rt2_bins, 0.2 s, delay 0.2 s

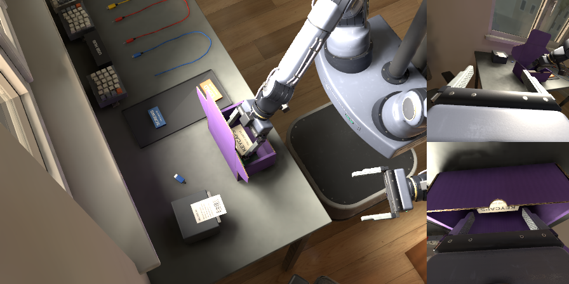R 539 -22 64, 54 0 -84, -1 100 0, 110. L 354 329 164, 93 -35 -7, -34 -93 14, 110. Base. Camera 855 556 1431, -16 -40 -90, -89 45 -4

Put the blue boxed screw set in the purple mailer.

0 129 101 144 128 128 128 1 128 128 128 128 128 128 0 128 128 128
